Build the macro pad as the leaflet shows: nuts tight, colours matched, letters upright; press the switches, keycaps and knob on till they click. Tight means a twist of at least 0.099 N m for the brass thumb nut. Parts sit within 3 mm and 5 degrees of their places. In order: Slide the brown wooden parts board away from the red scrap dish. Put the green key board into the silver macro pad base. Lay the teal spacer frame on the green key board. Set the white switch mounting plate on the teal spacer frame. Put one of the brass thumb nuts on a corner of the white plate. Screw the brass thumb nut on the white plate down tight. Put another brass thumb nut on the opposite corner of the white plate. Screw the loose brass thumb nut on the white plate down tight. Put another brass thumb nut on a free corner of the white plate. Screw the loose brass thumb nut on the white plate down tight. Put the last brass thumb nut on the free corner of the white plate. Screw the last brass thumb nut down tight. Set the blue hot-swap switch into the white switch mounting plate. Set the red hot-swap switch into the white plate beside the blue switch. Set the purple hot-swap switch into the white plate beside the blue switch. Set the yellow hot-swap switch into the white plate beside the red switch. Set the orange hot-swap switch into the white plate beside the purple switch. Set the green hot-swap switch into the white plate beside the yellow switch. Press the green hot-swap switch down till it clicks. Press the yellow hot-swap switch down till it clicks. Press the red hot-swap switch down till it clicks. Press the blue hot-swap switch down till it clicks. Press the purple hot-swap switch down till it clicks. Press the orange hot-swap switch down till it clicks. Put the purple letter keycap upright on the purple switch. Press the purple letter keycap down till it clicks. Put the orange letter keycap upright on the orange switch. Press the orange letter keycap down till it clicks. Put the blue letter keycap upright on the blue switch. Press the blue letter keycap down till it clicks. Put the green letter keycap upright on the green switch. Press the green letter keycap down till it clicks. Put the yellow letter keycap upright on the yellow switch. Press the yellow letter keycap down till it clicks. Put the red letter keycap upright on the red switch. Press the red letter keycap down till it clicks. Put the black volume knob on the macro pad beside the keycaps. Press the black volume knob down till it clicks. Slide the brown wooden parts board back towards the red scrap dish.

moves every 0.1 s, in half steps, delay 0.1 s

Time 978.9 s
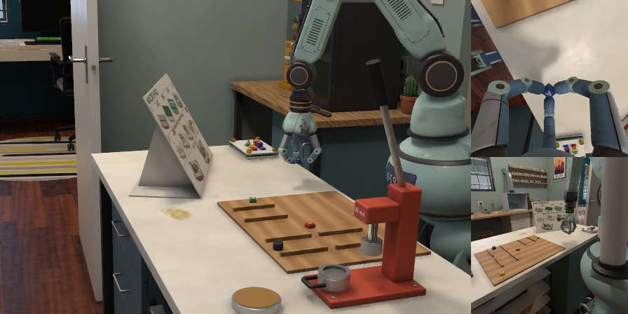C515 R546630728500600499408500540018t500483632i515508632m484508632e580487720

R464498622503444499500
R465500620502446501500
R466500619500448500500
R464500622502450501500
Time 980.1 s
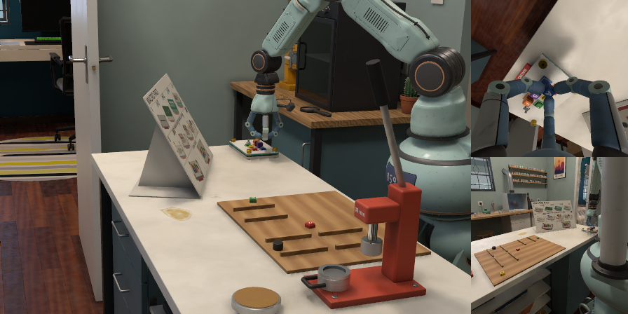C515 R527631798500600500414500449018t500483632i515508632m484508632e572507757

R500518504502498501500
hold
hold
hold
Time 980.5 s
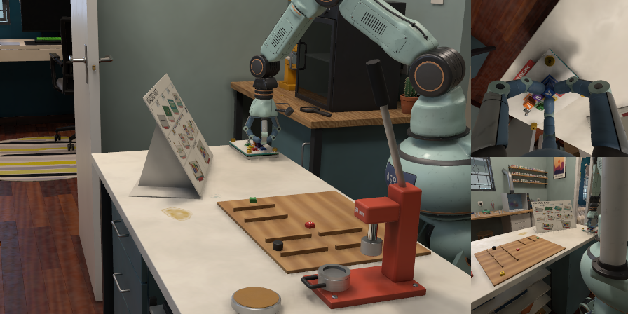C515 R526635800500600500415500447018t500483632i515508632m485508632e571510759

hold
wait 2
R498504499500502500500
R498510499500506500500
R500512500
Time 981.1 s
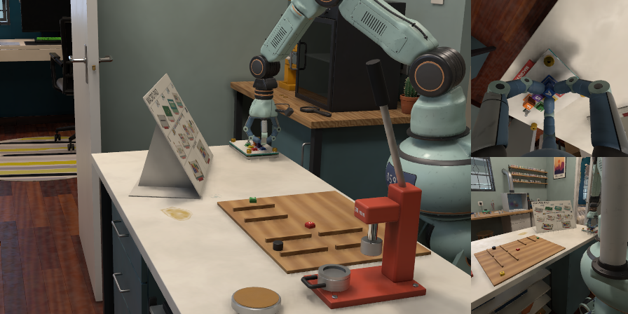C515 R526636800500600500414500449018t500483632i515508632m485508632e571510759

R500510500
R500506500
R500504500
R500504500
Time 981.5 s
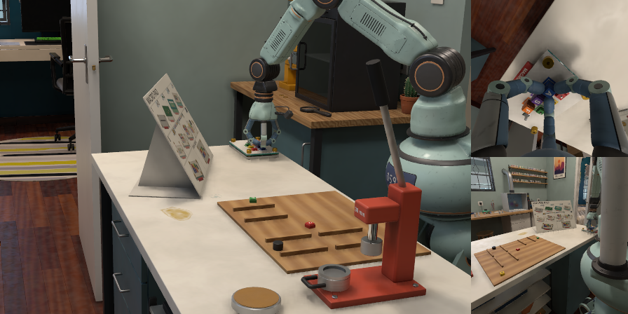C515 R526638800500600500414500450018t500483632i515508632m485508632e570512759

R500504500m502499499
Rt500501500i499500500m501500500
Rt500499500i501501500m499500500
Rt500497500i502501500m498501500
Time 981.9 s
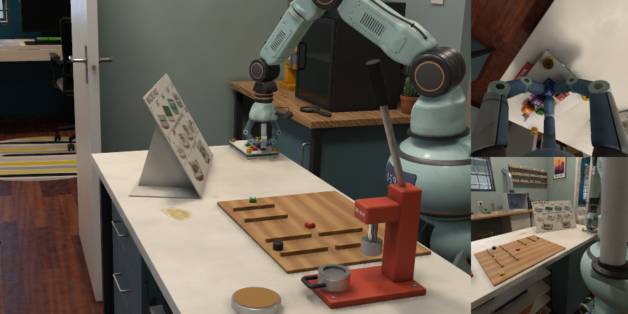C515 R526638800500600500414500450019t500483632i515508632m485509632e570512759

Rt500498500
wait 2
Rm499500500
Rm498500500
R500492500
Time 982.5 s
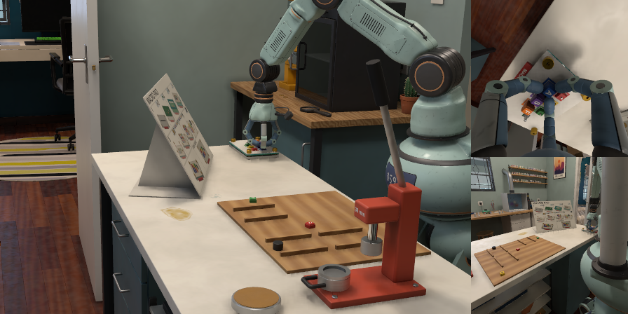C515 R526638800500600500414500450022t500480632i517509632m483509632e570512759

R500486500
R503484499i501501500m500500501
R504484498
Rt500499500
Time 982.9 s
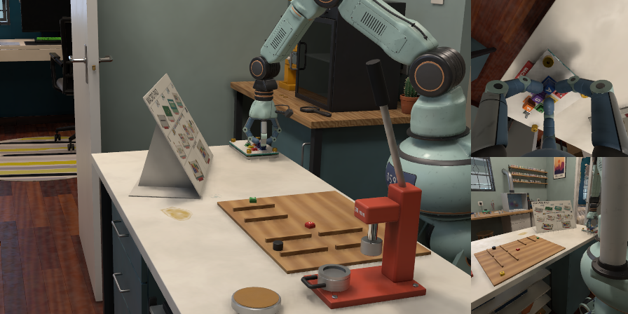C515 R526636800500600500414500450024t500480632i517509632m482509632e571511759

Ri500501500m501501500
Rm500501500
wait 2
Rt500505500i496498500m504498500
hold
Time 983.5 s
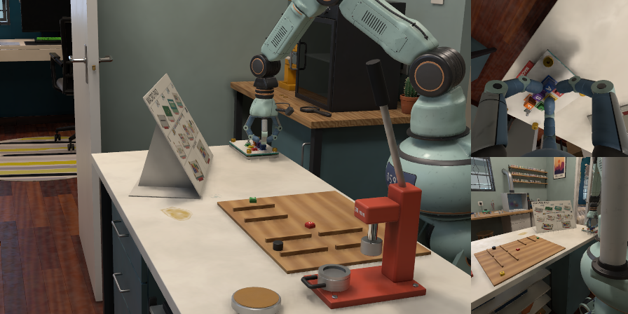C515 R526635800500600500414500450025t500480632i518510632m482510633e571510758

Ri496498500m504498500
Rt500503500i496498500m504497500
Rt500503501i496498500m504497500
Rt500503500i496497500m504497500
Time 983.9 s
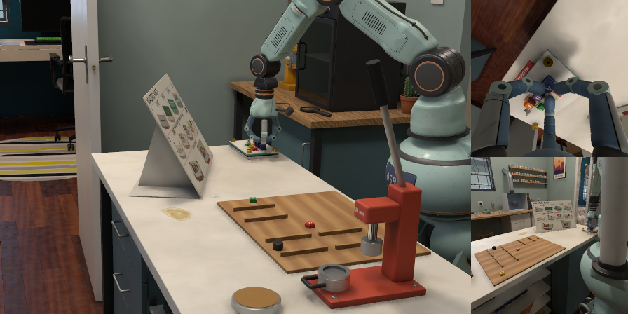C515 R526635800500600500414500450015t500485632i513508632m486508633e571510758

Rt500504500i497498500m504498500
Rt500502499i497498498m503498498
Rt500506496i492495494m509495494
Rt500501499i498499498m503499498
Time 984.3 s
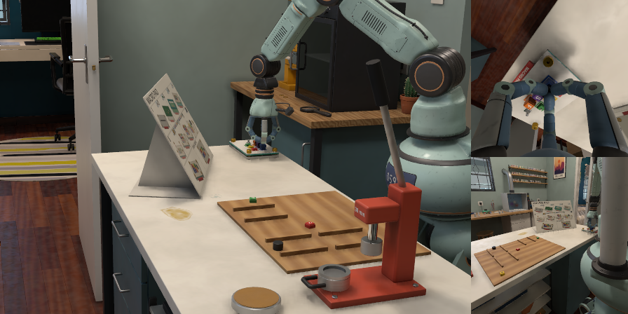C515 R526635800500600500414500450005t500489632i509505632m491505633e571510758

R500504500t500504498i495497497m506497497
R500512500t500499501i501501501m500501501
R500516500t500500501i499500501m501500500
R500516500t500499502i502502503m497502502
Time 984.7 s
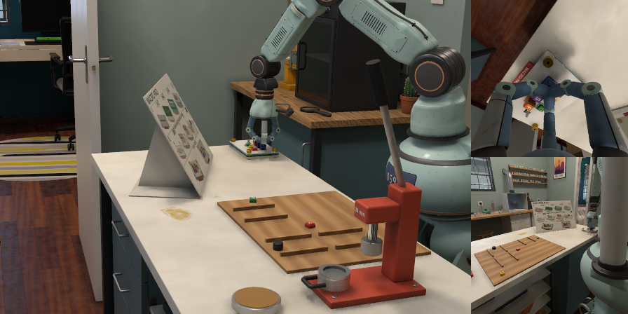C515 R526636800500600500414500450000t500491631i507503630m494503631e571510758

R500516500
R500516500t500499503m497502503
Rm496502503
Rt500498504i503502504m496502504
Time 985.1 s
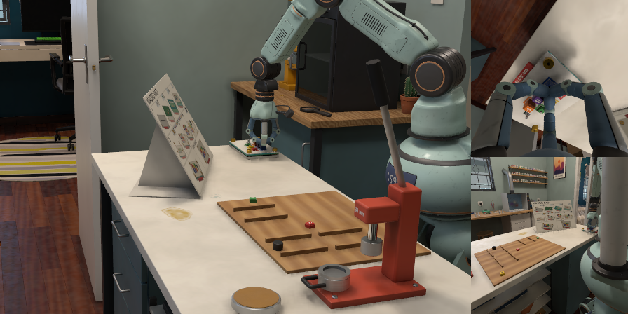C515 R526636800499600501414500450000t500491631i507504630m493504631e571511759

Rm496503504
R498504499i504502504m495503504
R498484499t500497504i504502504m495503504
R498472489t500483504i516509503m484509503
R498474470t500485501i512507500m488507500
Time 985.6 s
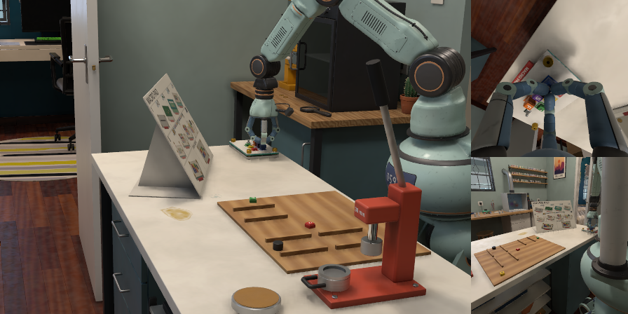C515 R526634799500600500414500450008t500489634i510506634m489507634e571510758

R495484445500502500500t500491498i508504498m493504498
R492492421498504499500i501501498
R490494401498504499500t500501498m501499499
R489496388500506500500
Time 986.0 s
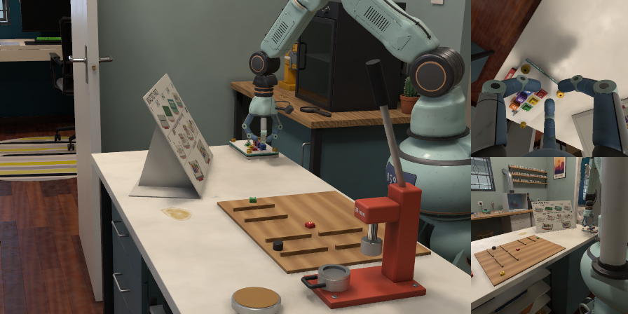C515 R525631786500600500413500451030t500477633i520511633m480512633e572505751

R488498383500508500500
R488498383500508500500
R487498380498508499500
R489498381498508499500
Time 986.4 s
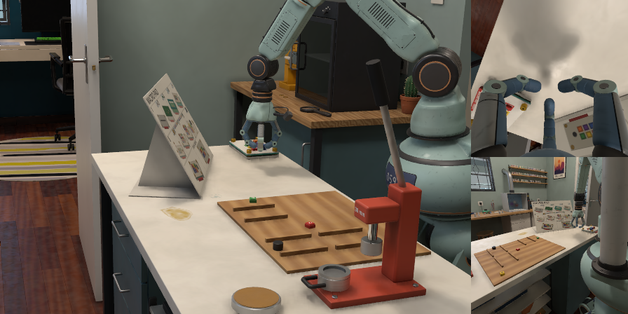C515 R522630760500600501410500456029t500477633i520512633m480511633e570499738

R487498380500508500500
R488498383499508502500
R489498381497508501500
R489498384498508499500
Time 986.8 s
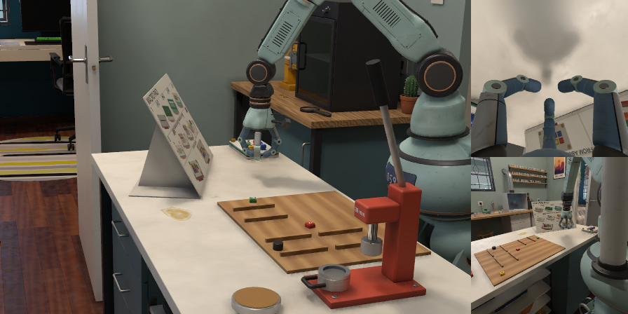C515 R519630734500600501407500462029t500477633i520512633m480511633e570497724

R487498384498508499500
R487498384497508501500
R489500381497508501500
R489500381500508500500
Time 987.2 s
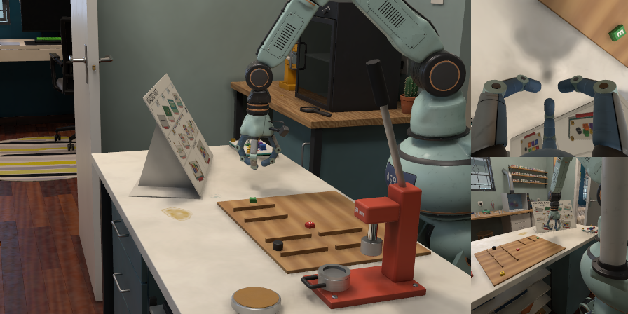C515 R517629708500600500405500468029t500477633i520512633m480511633e569497711

R488500390500506500500
R488500400497506501500
R490510415497504501500
R493524436
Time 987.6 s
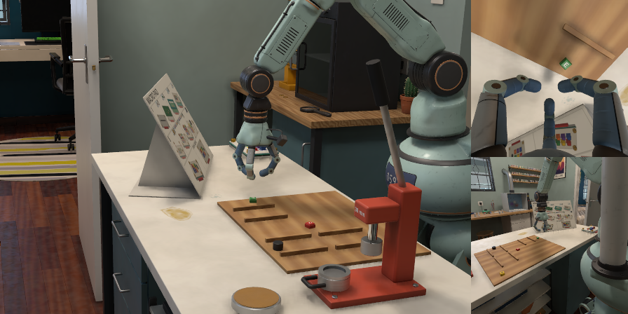C515 R515630685500600500404500473029t500477633i520512633m480511633e569499699

R494530461500502500500
R497530482
R499522494
R500512500
